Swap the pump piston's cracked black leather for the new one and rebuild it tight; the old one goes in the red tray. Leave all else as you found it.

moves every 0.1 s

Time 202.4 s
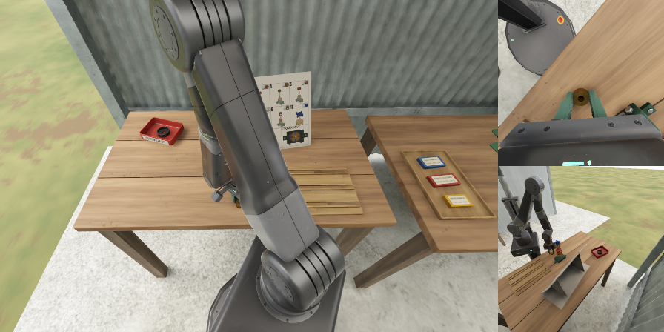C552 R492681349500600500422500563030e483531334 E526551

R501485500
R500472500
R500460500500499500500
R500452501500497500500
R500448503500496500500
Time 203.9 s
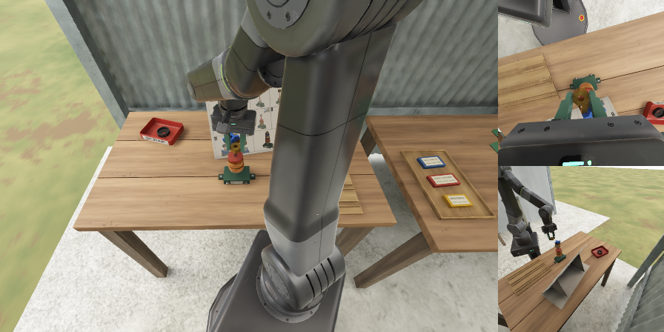C552 R490625366499600500400499510030e515508298 E526551

R498495519500481500500
R499497518501482500500
R499499517501483500500
R499501516500483500500
R499504515500484500500
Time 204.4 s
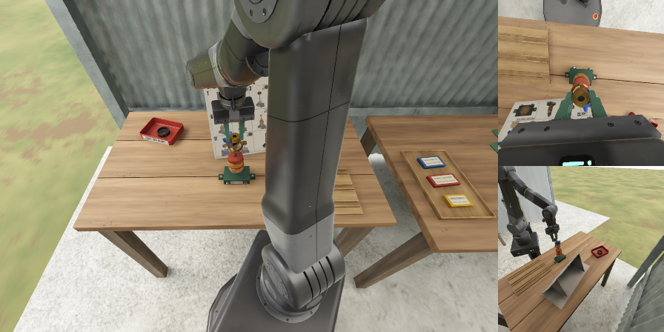C552 R489625375499600500403499477030e512510304 E526551

R499506514501486500500
R499509509501491500500
R500512504500495500500
R502512502
R502511501
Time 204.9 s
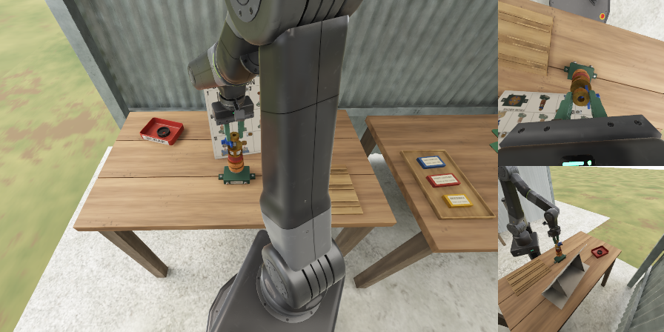C552 R488629379499600500406499465030e510512310 E526551

hold
hold
R501498499500500500500
hold
hold
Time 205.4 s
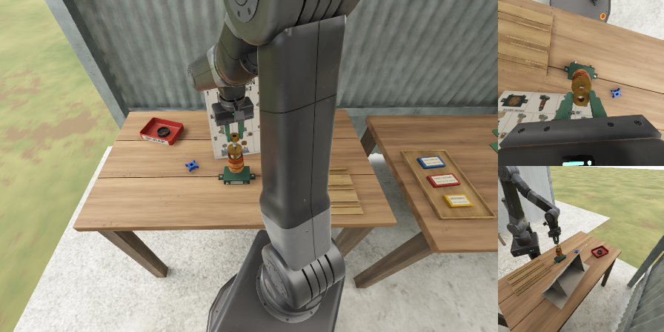C552 R488629379500600500406500465030e509512310 E526551

hold
hold
R500503499
R500507499
R501509499
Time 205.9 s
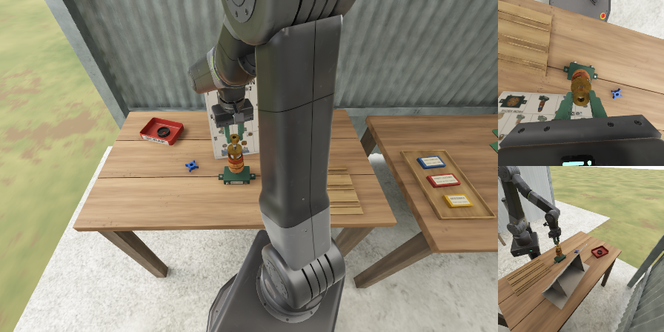C552 R488631379500600500406500465030e509512311 E526551

R501508499
R501505499
hold
hold
R501500499500522500500
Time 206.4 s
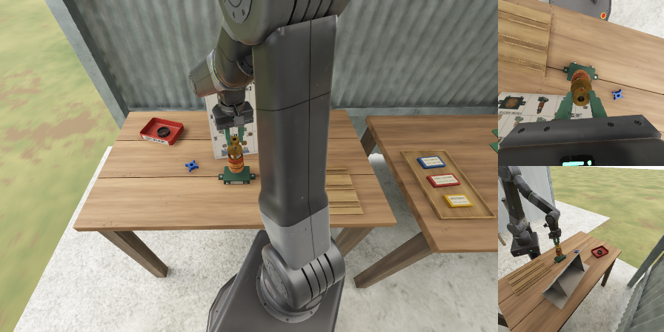C552 R488633379500600500405500468030e508513312 E526551

R501500499500544500500
R501500499500553500500
R501500499500554500500
R501500499500554500500
R501500499500554500500
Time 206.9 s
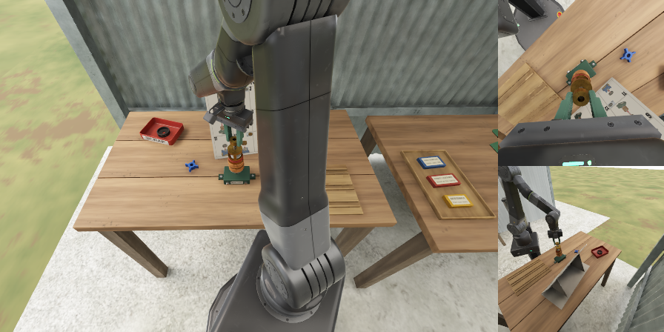C552 R488633379500600500420500561030e508513312 E526551

R501500499500554500500
R501500499500554500500
R501500499500554500500
R501500499500554500500
R501500499500554500500
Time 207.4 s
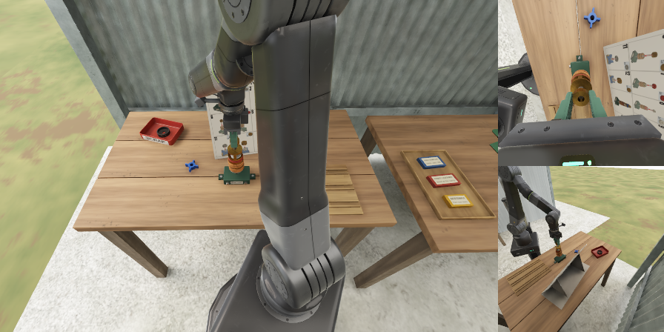C552 R488633379500600500508500600030e508513312 E526551

R501500499500554500500
R501500499500554500500
R501500499500551500510
R501500499500532500500
R501500499500512500500
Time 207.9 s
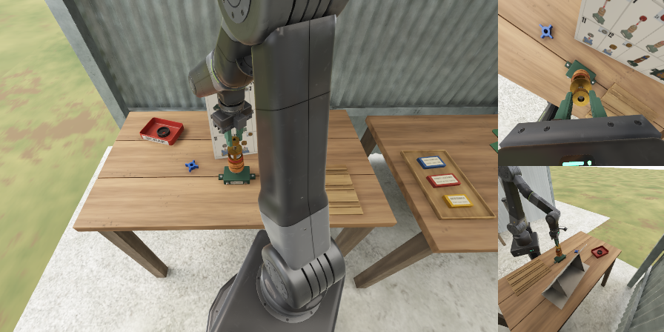C552 R488633379500600500576500565030e508513313 E526551

hold
hold
hold
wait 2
R501499499500477500500
R501499499500454500500
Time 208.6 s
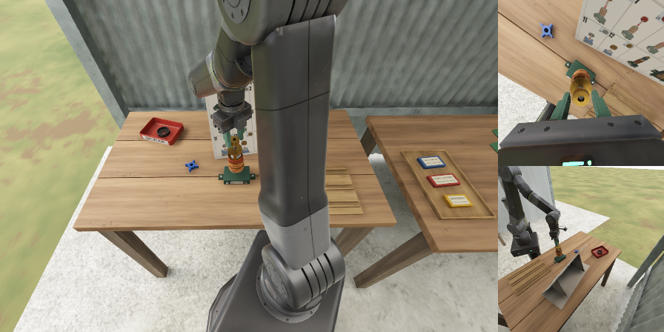C552 R488633379500600500567500574040e508513313 E526551

R501500499500444500500
R501500500500443500500
R501499500500443500500
R501499499500444500500
R501499499500444500500
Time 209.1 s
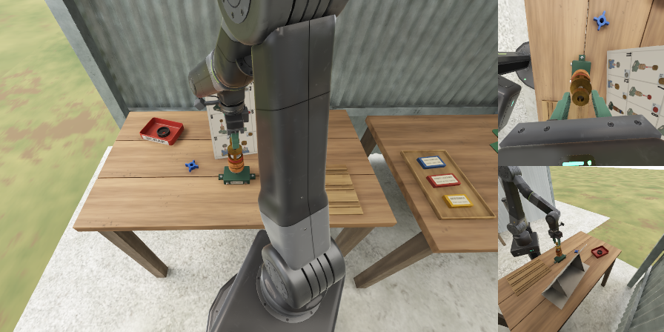C552 R488633379500600500471500596040e508513313 E526551

R500500499500444500500
R500500499500443500500
R501500499500443500500
R501499500500444500500
R501499500500444500500
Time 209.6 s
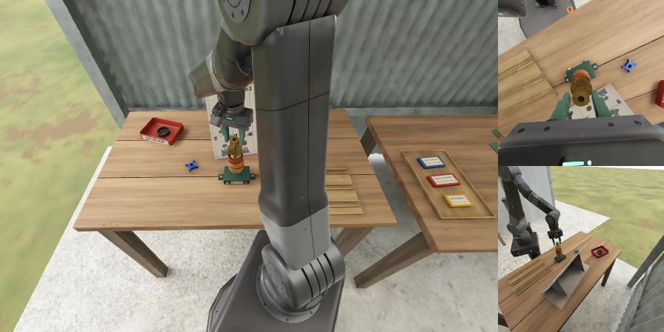C552 R488633379500600500403500523040e508513313 E526551

R501499499500443500500
R501500499500443500500
R501500499500444500500
R501499499500444500500
R501499499500444500500
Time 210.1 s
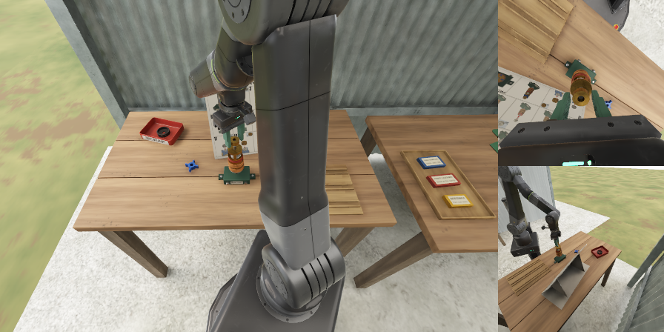C552 R488633379500600500431500427040e508513313 E526551

R501499499500443500500
R501500499500443500500
R501500499500444500500
R501500499500444500500
R500499500501443500500
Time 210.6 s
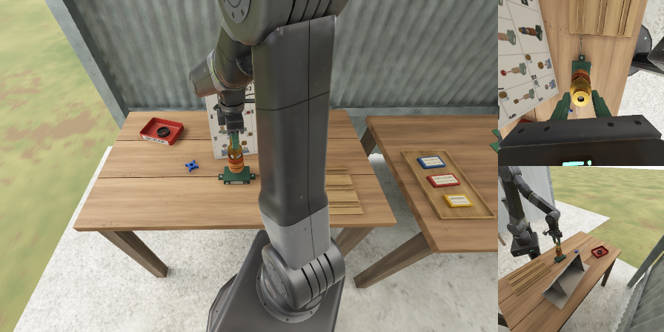C552 R488633379500600499528499404040e508513313 E526551

R500499500501443500500
R501499499500444500500
R501500499500444500500
R501500499500444500500
R501499499500443500500
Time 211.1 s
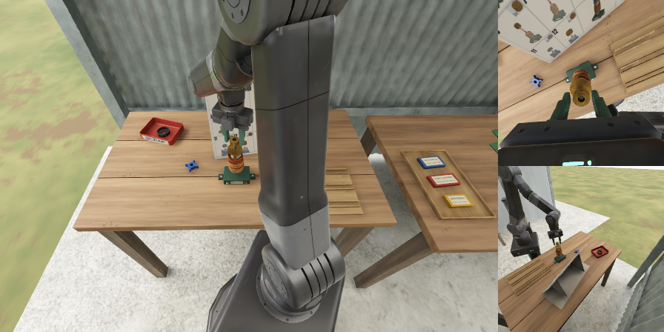C552 R488633379500600500597500476040e507513313 E526551

R501499499500447500460
R501499499501467500500
R501500499500488500500
R501499499500498500500
hold
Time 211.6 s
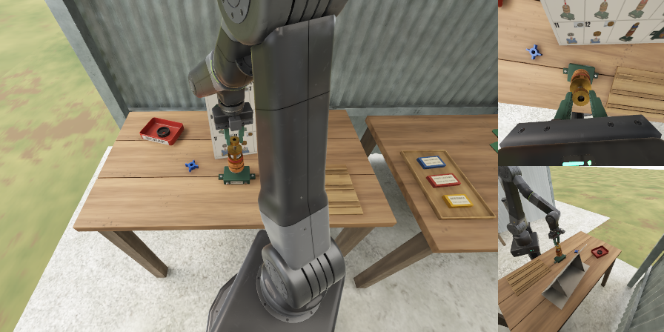C552 R488633379501600500596500526031e507513313 E526551

hold
R501500500500504500500
R501500500500525500500
R501500500500548500500
R501500500500559500500
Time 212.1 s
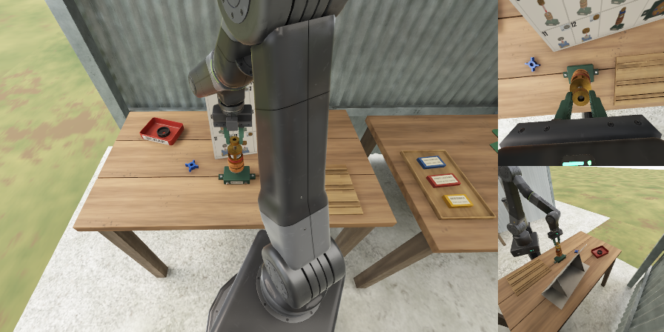C552 R488633379500600500600500491031e508513313 E526551

R501500500500561500500
R501500500500561500500
R501500500500561500500
R501500500500561500500
R501500499500561500500
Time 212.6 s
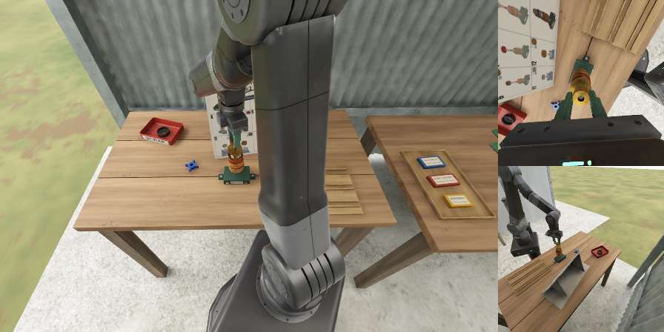C552 R488633379500600499535499406031e508513313 E526551

R501500499500561500500
R501500499500561500500
R501500499500561500500
R501499499500560500500
R501499499500560500500
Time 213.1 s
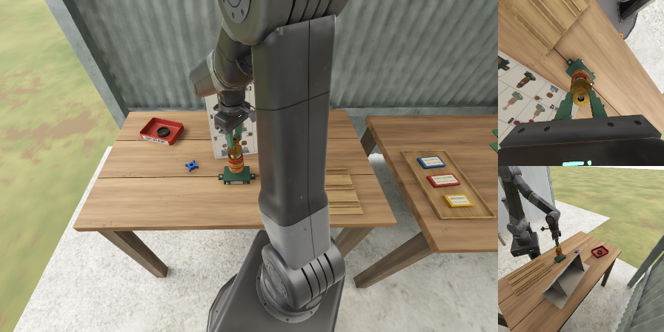C552 R488633379500600500431500428031e508513313 E526551

R501499499500561500500
R501499499500561500500
R501499499500561500500
R501499499500561500500
R501499499500561500500
